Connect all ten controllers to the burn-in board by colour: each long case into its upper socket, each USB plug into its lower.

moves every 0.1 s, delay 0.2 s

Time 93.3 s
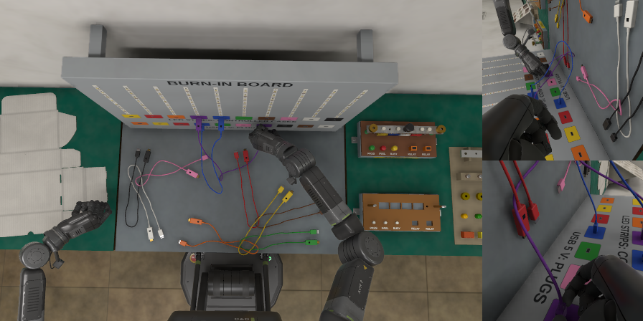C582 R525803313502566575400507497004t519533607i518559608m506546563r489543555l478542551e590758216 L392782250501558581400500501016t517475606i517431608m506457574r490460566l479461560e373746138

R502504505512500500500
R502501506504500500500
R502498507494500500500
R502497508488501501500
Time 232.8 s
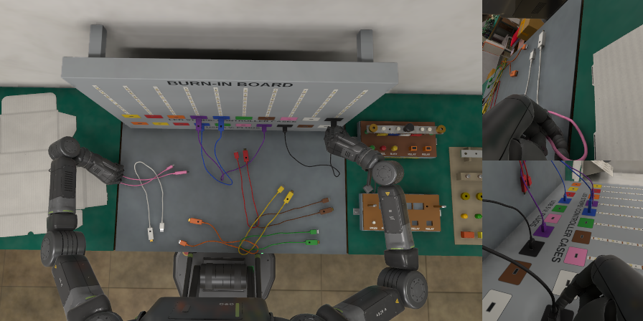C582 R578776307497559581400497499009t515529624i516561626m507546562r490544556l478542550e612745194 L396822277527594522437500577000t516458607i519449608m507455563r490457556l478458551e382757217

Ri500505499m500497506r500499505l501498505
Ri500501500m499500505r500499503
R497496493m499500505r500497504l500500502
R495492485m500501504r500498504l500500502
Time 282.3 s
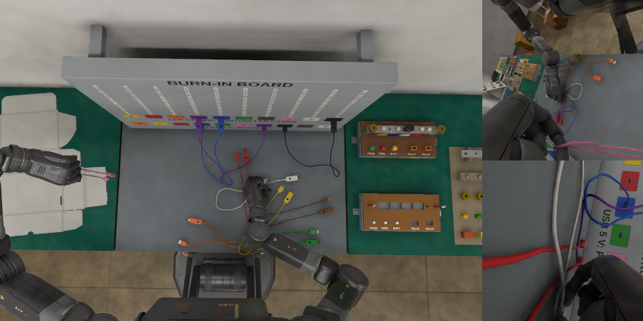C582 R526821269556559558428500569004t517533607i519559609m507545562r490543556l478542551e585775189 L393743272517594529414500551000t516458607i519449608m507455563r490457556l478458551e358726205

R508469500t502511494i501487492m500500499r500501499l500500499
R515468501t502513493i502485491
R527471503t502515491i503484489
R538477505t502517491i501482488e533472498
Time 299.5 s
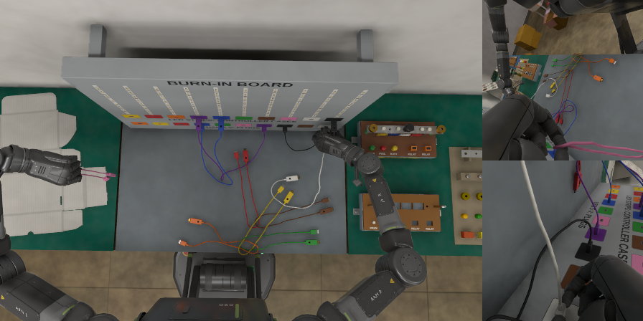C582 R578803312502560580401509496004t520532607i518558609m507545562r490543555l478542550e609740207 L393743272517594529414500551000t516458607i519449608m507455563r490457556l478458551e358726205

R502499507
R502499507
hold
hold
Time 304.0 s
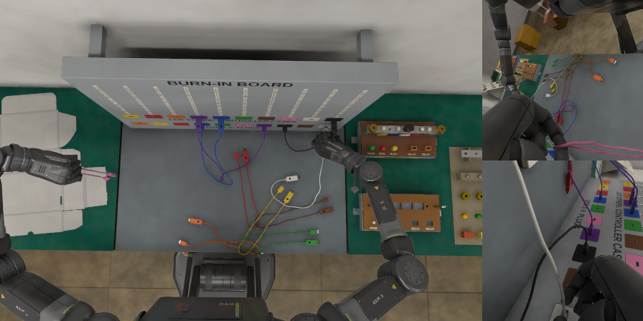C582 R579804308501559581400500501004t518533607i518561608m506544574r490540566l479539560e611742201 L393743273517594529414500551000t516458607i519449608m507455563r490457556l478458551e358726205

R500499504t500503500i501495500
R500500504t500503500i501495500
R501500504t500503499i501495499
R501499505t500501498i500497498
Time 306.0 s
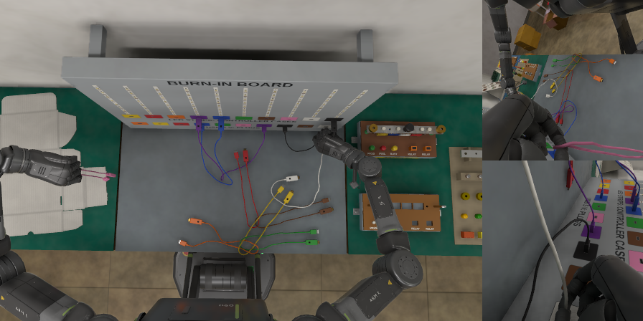C582 R578805311500559581400500500000t519539603i520551606m506544563r490541557l478541552e608743205 L393743272517594529414500551000t516458607i519449608m507455563r490457556l478458551e358726205

R502497497r499502499
R501497499
R501497500
Rt502515492i503485490
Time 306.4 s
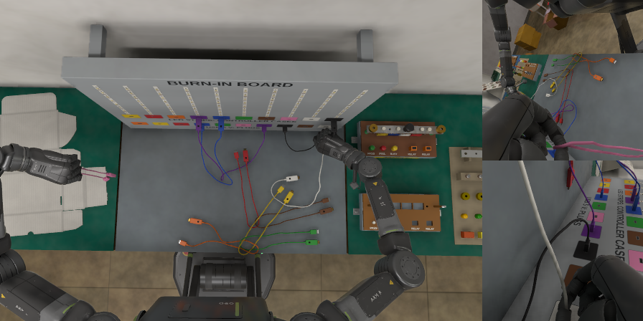C582 R578805311501559581400500501000t518540604i520550606m506545563r490543556l478542551e609743204 L393743273517594529414500550000t516458607i519449608m507455563r490457556l478458551e358726205

Rt502513494i503487492
Rt501508496i502490494m500500499l500500499
Rt501507497i501492495
Rt501509496i502490494
Rt502510495i502489493l501500500
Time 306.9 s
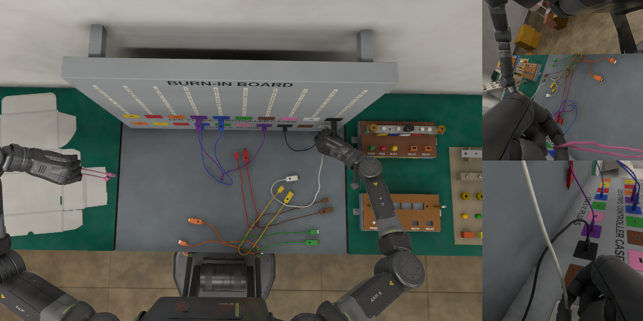C582 R579805311501559581400500501000t517540604i519550607m506545562r489543556l478542551e609743204 L393743273517594529414500551000t516458607i519449608m507455563r490457556l478458551e358726205

Rt502511495m500500501
Rt502512494i502487492
Rt502513493i503486490
Rt503515491i504484488
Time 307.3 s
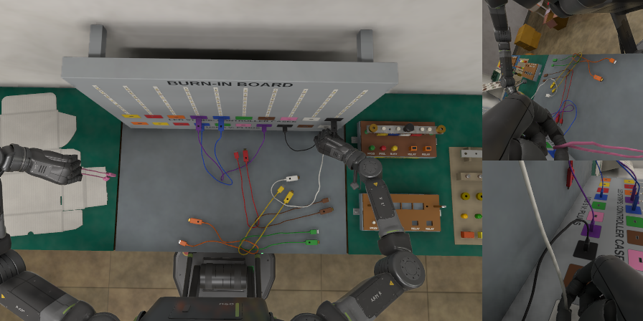C582 R579804311501559581400500501000t517540605i520550607m506545563r489544556l478542550e609743204 L393743273517594529414500551000t516458607i519449608m507455563r490457556l478458551e358726205

Rt503516490
hold
Ri504484488
hold
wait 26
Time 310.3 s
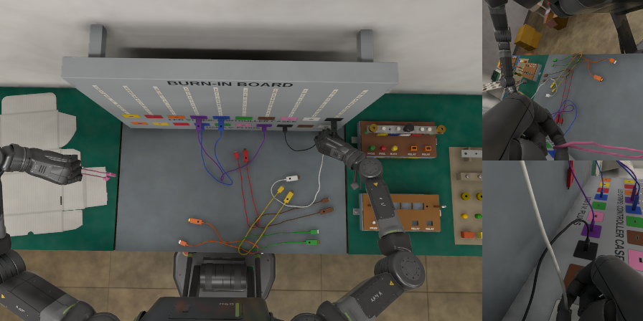C582 R579805311501559581400500501000t517540605i520549607m506545563r489544556l478542550e609743204 L393743273517594529414500551000t516458607i519449608m507455563r490457556l478458551e358726205

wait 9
Rt503517490 L508497491
Rt503513493i503489491m500500501r500499501l500499501 L518496482500498500500
Rt501501500i500503498m500500502r501497503l501498505 L528494472500497500500
R499496499t500489502i498516501m500497507r501496506l501497506 L533494466500496499500
R499491491t500485503i498517501m500499506r500499506l501499505 L539492461500495499500
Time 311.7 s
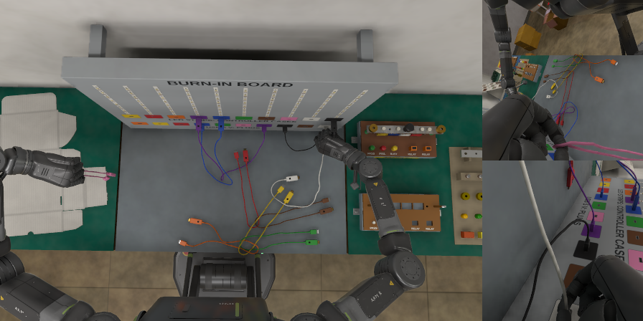C582 R579805311501559581400500501000t517540605i519550607m506545563r489543556l478542550e609743204 L396743270517594529413500550000t516458607i519449608m507455563r490457556l478458551e357726203

R499485481t500484502i498518501r500500504 L543492459500494499500e488479470
R501481470t500491500i499507500m500501506r500499503l500500502 L548493461500493500500
R502476464t500498500r500500502 L552494465500492499500
R504472458t500501500r500500502l500500502 L557495474500492499500
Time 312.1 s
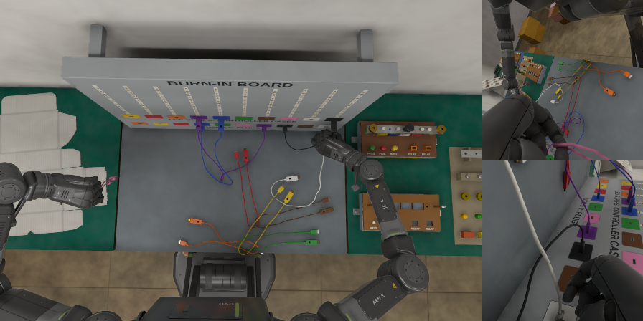C582 R578802308501559581400500501014t517526607i517567608m506544569r490541562l479540557e611740201 L411740256515594531410500544000t516458607i519449608m507455563r490457556l478458551e352721192

R506469455i500499500r500500502 L559496483500492499500
R507467453r500500502 L561498492500492499500
R509466453 L561499497500491499500
R510470452500499501500l501499501 L561500499500491499500
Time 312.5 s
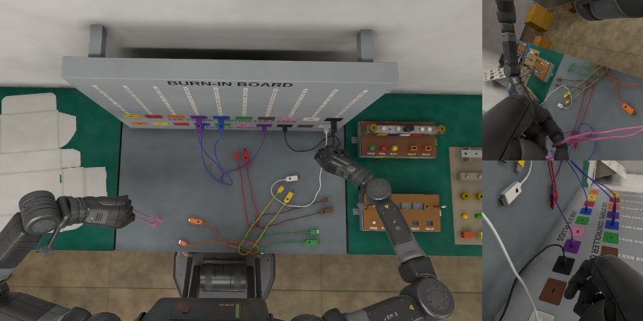C582 R580791292501559581400500501017t517524607i517570608m506544574r490540565l478540559e620728188 L432739245511594532406499534000t516458607i519449608m507455563r490457556l478458551e353722194

R512474451 L561500499500490499500
R515485451 L561500499500490499500
R518497454 L561499499500490499500
R517508462 L561500502500491500500
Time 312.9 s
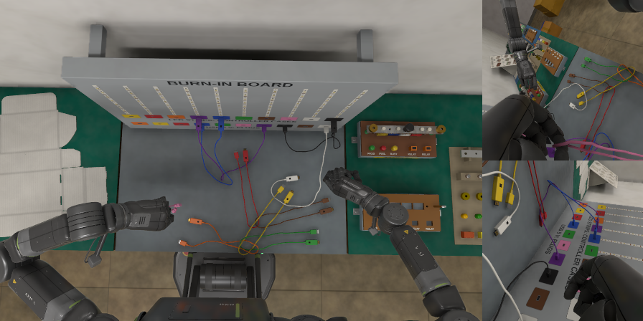C582 R585779271500559581400500500017t517525607i517569608m506544574r490540566l479539560e624699173 L459739245507594533402500521000t516458607i519449608m507455563r490457556l478458551e371731223

R514512472 L561502505500491500500
R508509485 L560504512500491500500
R503504495 L557506518500492499500
L553511525501492499500
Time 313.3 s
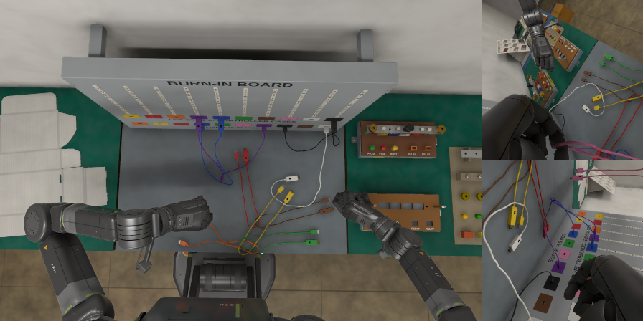C582 R591781258500558581400500500017t517525607i517569608m506544574r490540566l479539560e623694169 L480739245503594534401500510000t516458607i519449608m507455563r490457556l478458551e388732239

R498499500 L545517527501492499500
L521529520501493500500
L494539509500494500500
L469544498500496499500
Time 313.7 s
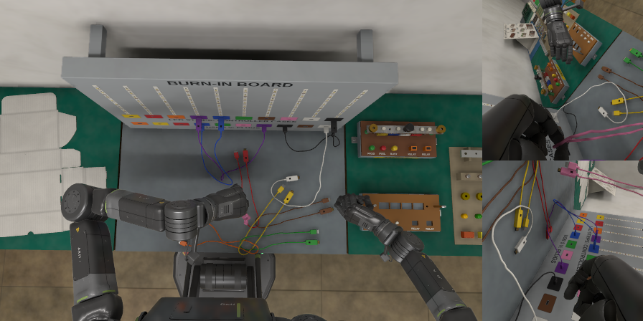C582 R592782256500559581400499500017t517525607i517569608m506544574r490540566l479539560e623694169 L501743253500594534400500499000t516458607i519449608m507455563r490457556l478458551e409732248

L457541490500497499500
L451538486
L451536484
L451535485
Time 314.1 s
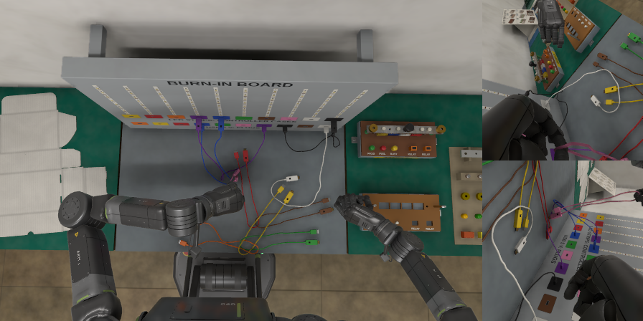C582 R591782256500559581400500500017t517525607i517569608m506544574r490540566l479539560e623694169 L492761253498594534400501493000t516458607i519449608m507455563r490457556l478458551e393744236

L451534485
L450535485
L450535485
L450536486
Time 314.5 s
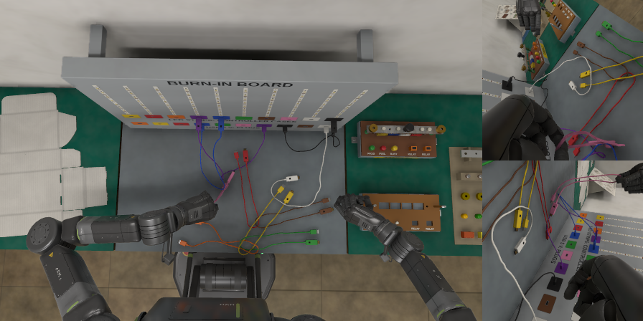C582 R592782256500559581400499500017t517525607i517569608m506544574r490540566l479539560e623694169 L475773248498594534400500493000t516458607i519450608m507455563r490457556l478458551e377745222

L452537486
L453539487
L455541487
L455542487
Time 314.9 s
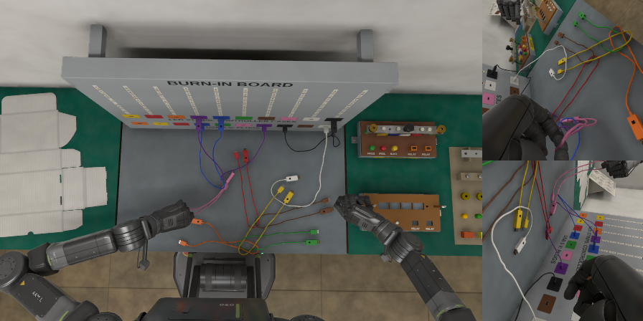C582 R592782256500559581400499500017t517525607i517569608m506544574r490540566l479539560e623694169 L456787242498594534400500493000t516458607i519450608m507455563r490457556l478458551e360738200

L457541488
L461537489
L466533491
L473528493
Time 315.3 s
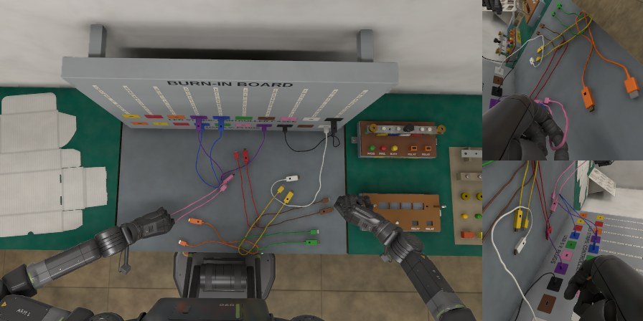C582 R592782256500559581400499500017t517525607i517569608m506544574r490540566l479539560e623694169 L439803236498594534400500493000t516458607i519450608m507455563r490457556l478458551e353728186

L480522495
L489513497
hold
L499500501
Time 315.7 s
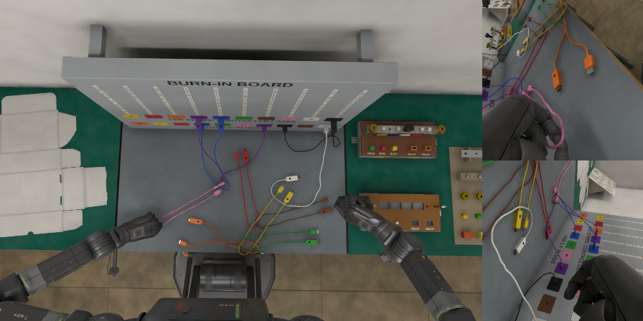C582 R592782256500559581400500500017t517525607i517569608m506544574r490540566l479539560e623694169 L428815233498594534400500493000t516458607i519450608m507455563r490457556l478458551e351725183

hold
hold
hold
hold
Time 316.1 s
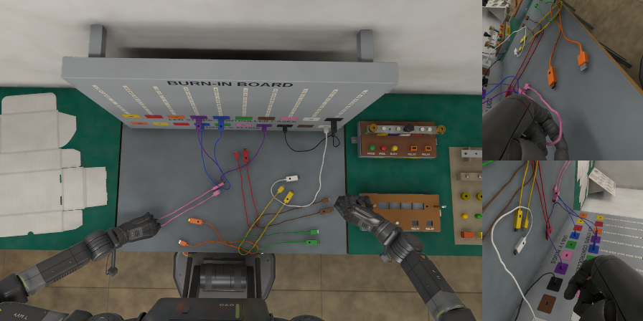C582 R592782256500559581400500500017t517525607i517569608m506544574r490540566l479539560e623694169 L427816233498594534400500493000t516458607i519450608m507455563r490457556l478458551e351724183

L500500501
R499500502 L499500502
R498500502
L499500502
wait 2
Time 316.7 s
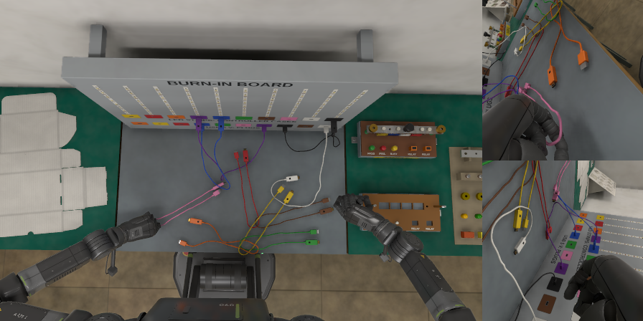C582 R591782256500559581400500500017t517525607i517569608m506544574r490540566l479539560e623694169 L426816233498594534400500493000t516458607i519450608m507455563r490457556l478458551e351725183

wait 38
L496500499500495500500
L492501497500490500500
L489502494500486500500
L489501494500484500500
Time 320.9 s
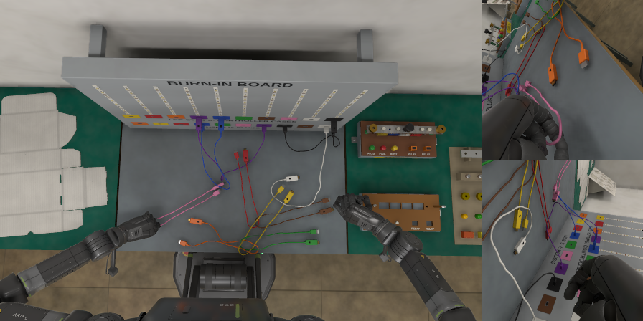C582 R591782256500559581400500500017t517525607i517569608m506544574r490540566l479539560e623694169 L426816233496594534401500489000t516458607i519450608m507455563r490457556l478458551e351725182

L489501495500482500500
L490501496500481500500
L491501496500481500500
L491501496500481500500
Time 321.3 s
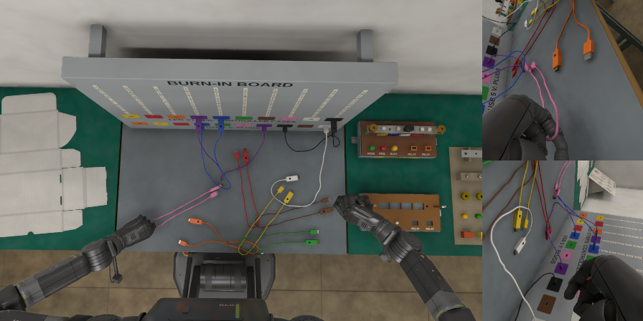C582 R591782256500558581400500500017t517525607i517569608m506544574r490540566l479539560e623694169 L421817230489594532406500467000t516458607i519450608m507455563r490457556l478458551e351724177

L491501496500481500500
L490501496500481500500e501503493
L490501496500481500500e501503494
L490501496500482500500e501503495
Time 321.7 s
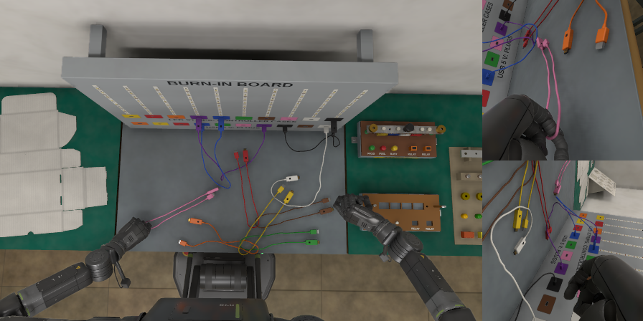C582 R591782256500558581400500500017t517525607i517569608m506544574r490540566l479539560e623694169 L417817228481594528417500444000t516458607i519450608m507455563r490457556l478458551e351725172

L490501496500485500500
L490501496500488500500
L493500497500493500500
L497500499
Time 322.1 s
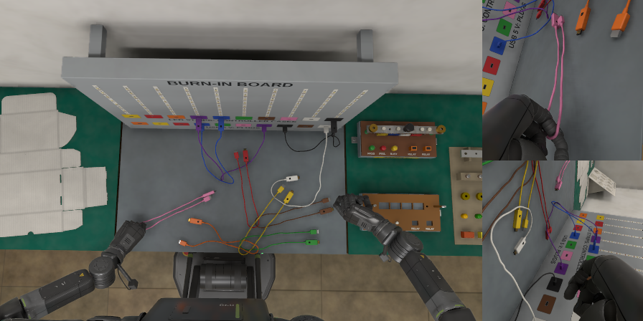C582 R591782256500559581400500500017t517525607i517569608m506544574r490540566l479539560e623694169 L413818226475594524432500427000t516458607i519450608m507455563r490457556l478458551e351726169

L500500501500499500500
L500500501
hold
hold
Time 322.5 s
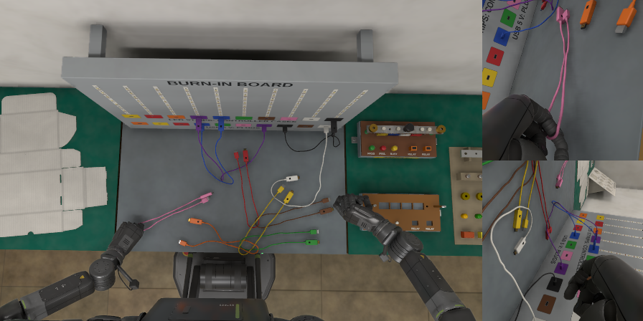C582 R591782256500559581400500500017t517525607i517569608m506544574r490540566l479539560e623694169 L412818225474594523435501424000t516458607i519450608m507455563r490457556l478458551e351726169

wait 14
Rt500500501i500501502
Rt501495508i499507510
Rt500483516i497520516
Rt500472516i498527514
Rt500470508i500526505
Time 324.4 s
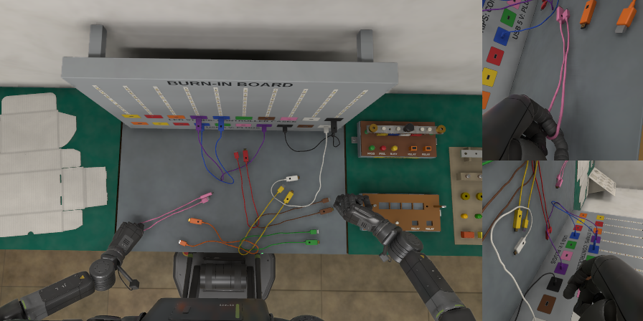C582 R591782256500559581400500500022t518522612i516574615m506544574r490540566l479539560e623694169 L412818225474594522435500424000t516458607i519450608m507455563r490457556l478458551e351726169

Rt499481501
Rt498491498i501506498
hold
hold
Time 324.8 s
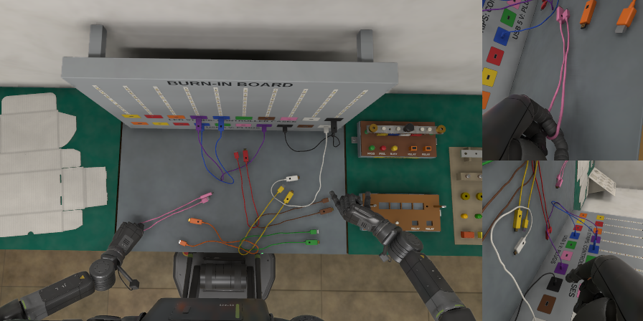C582 R591782256500559581400500500069t517490624i515604624m506544574r490540566l479539560e623694169 L412818225474594522435500424000t516458607i519450608m507455563r490457556l478458551e351726169

Rt499499500i500501500
hold
hold
hold
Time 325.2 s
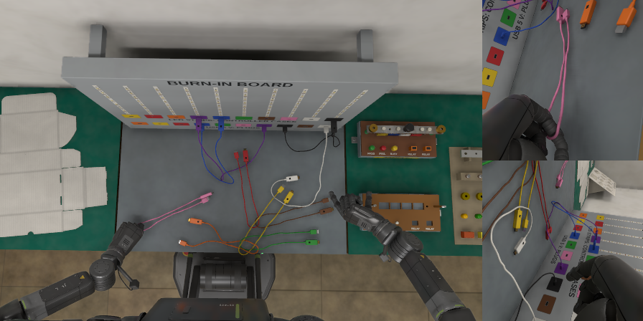C582 R591782256500559581400500500072t515488623i515606623m506544574r490540566l479539560e623694169 L412818225474594522435500424000t516458607i519450608m507455563r490457556l478458551e351726169

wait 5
R495502505497504500500t500507501i500497501
R490504508493508500500t500512502i500492502 L500500501t503489493i502510491m500500503r500501502l500501501
R486506511490512501500t500515501i500489502 L501500503t501503498i499494498m500501506r500501504l500501503
R486506511488514501500t500512500i500487500 L502500505t501514499i498484500m500501510r500503507l501503506
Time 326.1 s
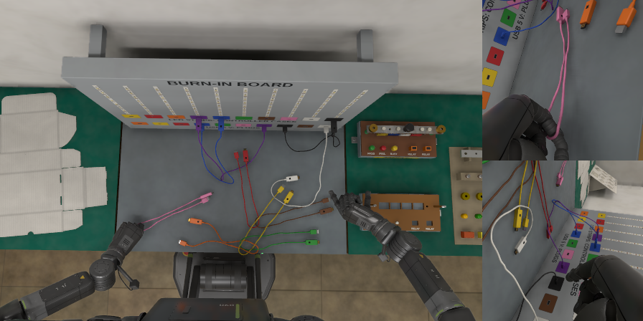C582 R590783257502560580400500503067t515492624i515604624m506544574r490540566l479539560e623694169 L412818225474594523435500424000t516458607i519450608m507455563r490457556l478458551e351726169

R486506511487515502500t500510500i500489500 L503500505t500517501i497483501m500501508r500502507l501502507
R486505510488516503500t500511500i500490500 L504498505t500513502i498485501m499500507r500501505
R487505510489517503500t500514500i500488500 L504489505t500506501i499490500
R488505510490517503500i500489500 L504480505t500502500r500500502
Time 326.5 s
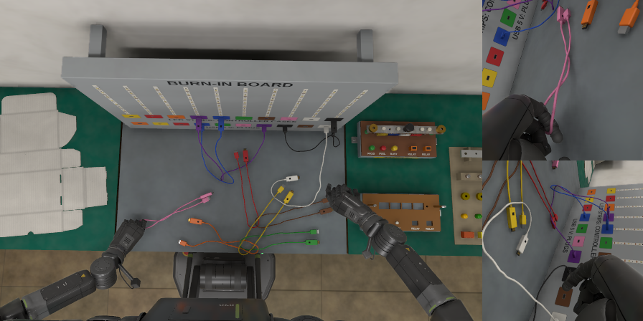C582 R585786260515572567402500522043t515508625i515588626m506544574r490540566l479539560e624697172 L413818226474594523435500424012t517472606i517434608m507457573r490460564l479461558e351727169

R488506510491518504500t500509500i500489500 L502475504502502501500
R488506510492518504500t500498500i500499500 L501477503505504502500m500500499
R487505510494519503500t501507498i501490498m500500498r500500498l500501499 L500480501509506503500i500500499
R488505509496519502500t500501500i500497500m500499500r500501500 L499484500512508503500i500501500
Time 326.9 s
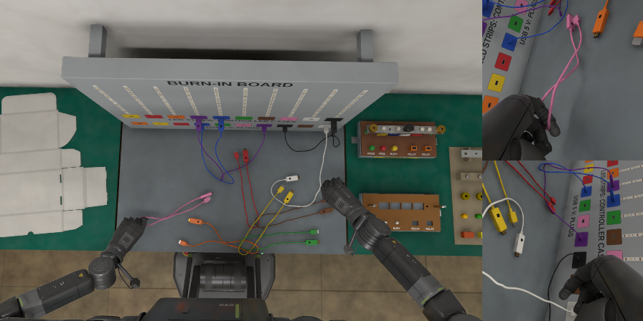C582 R581789263526582552411500545023t515521625i515574626m506544574r490540566l479539560e624701176 L414811228474593524434501425019t517475607i517427608m506456576r490460566l479461559e350724171

R487505509499520501500t500504500i500496500e496548499 L498486501514510503500i500502500m501501499
R487506509500520500500t500502500i500498500m500500501e492556498 L498486501515512503500i499503500
R487507508502520498500t501517496i502483496m500500498r500500498l500500499e487561499 L498487502516512502500i500503500
R488506509504519496500t500503500i500497500m500501500r500499500l500499501 L497487502516512502500
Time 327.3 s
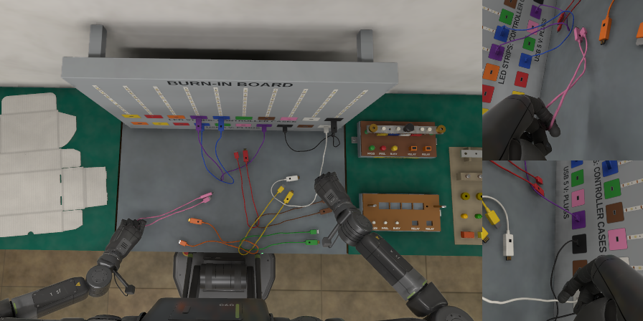C582 R576791266535585540425500567018t515523624i516570625m506543574r490541566l479540559e624716176 L414804229474587542426510434018t517475607i517428608m506457575r490460566l479461559e349716173

R487507507504519494500t501511497i501490497m500500498r500500498l500500499 L496488502516512501500i500502500
R487507507505519492500t499492502i498509502m500500501r500500501l500500501 L495488502516512501500
R486507506505518490500 L495489503516513500500
R486507506505517489500 L494489504515514500500m499499500
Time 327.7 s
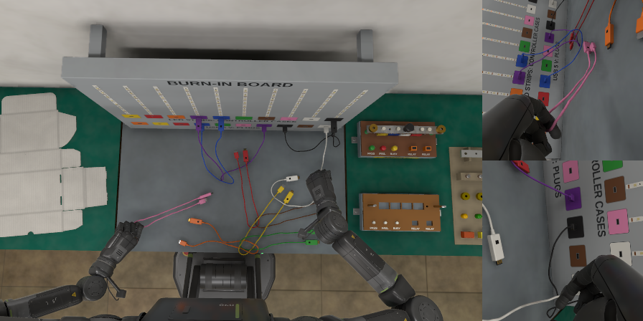C582 R572793268549581533445500584003t516534622i517560623m507544573r490540565l479539559e617740176 L413799230481575564416521450016t517475607i517431608m507457574r490460566l479461559e349710176

R486507506504517489500 L493488504514515500500
R486507505504516488500 L493488505513515500500
R484508504503515488500 L492488506511516500500
R484508504503513489500 L491488507509517501500
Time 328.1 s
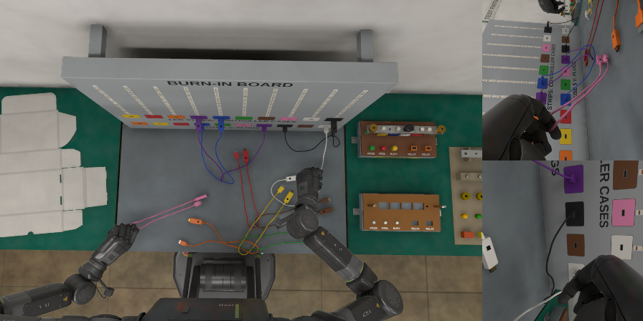C582 R567796270566571524466500594016t515525624i515569625m507543574r490540566l479539560e603761181 L411794231494560580408529472016t517475607i517431608m506456574r490460566l479461559e349705179

R480510503502510491500 L490488508507519503500
R476513503501507494500 L489489510505519505500
R471518502 L489489511502519507500m501500500
R469522502500501499500 L488490510500518509500
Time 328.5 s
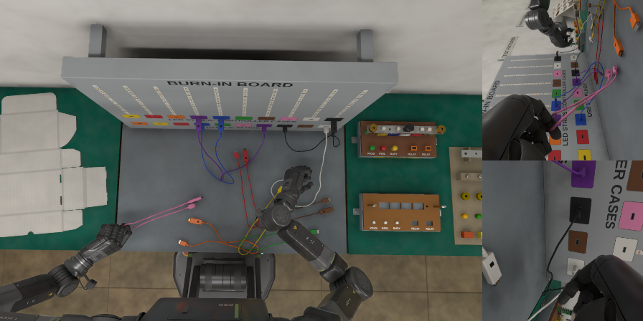C582 R560799271579560514482500598016t515525624i515569625m507543574r490540566l479539560e587774188 L408789234513551585404528498017t517475607i517431608m506456574r490460566l479461559e350699183

R474525501e477510505 L488491510500517510500
R481526500e484507503 L488492510500516511500
R491524500 L488492511499515512500
R496521500 L488491511499515512500m499500500
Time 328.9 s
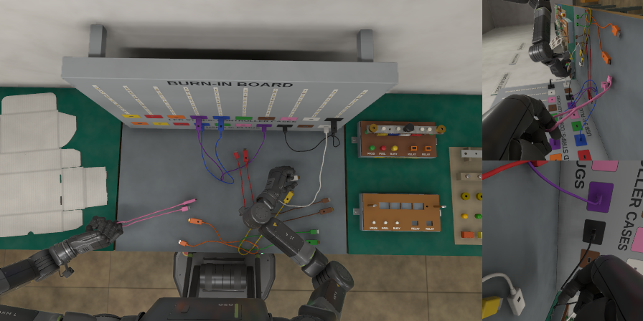C582 R549808271580559513484500599016t515525624i515569625m507543574r490540566l479539560e575780191 L403786238527553581404517522016t517475607i517431608m507456574r490460566l479461559e353689191

R500512501 L489491510500513511500
R501505500 L489492509500510509500
L493495506500506505500
hold
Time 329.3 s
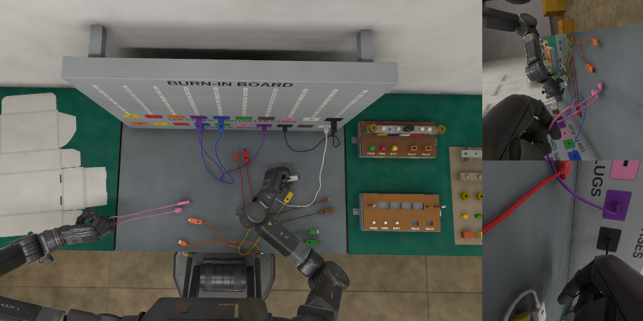C582 R547814271580559513484500599016t515525624i515569625m507543574r490540566l479539560e573781190 L399783241534558574408502540016t517475607i517431608m506456574r490460566l479461559e358679200

hold
hold
hold
hold
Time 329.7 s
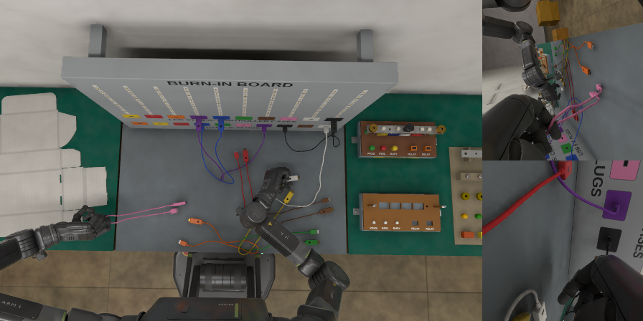C582 R547814271580559513484500599016t515525624i515569625m507543574r490540566l479539560e573781190 L397782242535559573410500543016t517475607i517431608m506456574r490460566l479461559e360677202

R502500500 L502499499
hold
R502500500
hold
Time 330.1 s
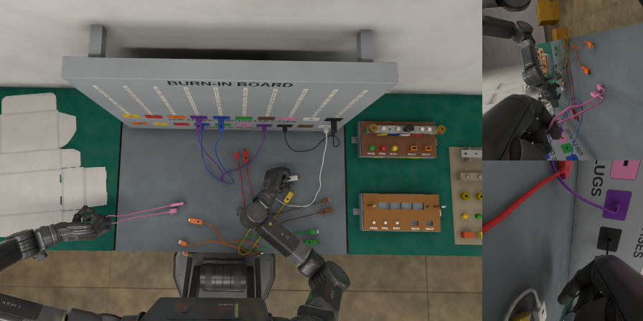C582 R548815271580559513484500599016t515525624i515569625m507543574r490540566l479539560e573781190 L397782242535559573410500543016t517475607i517431608m506456574r490460566l479461559e360677202

hold
hold
R501506500t500506500i500495500
R501512499
R500515499t500506500i500494500
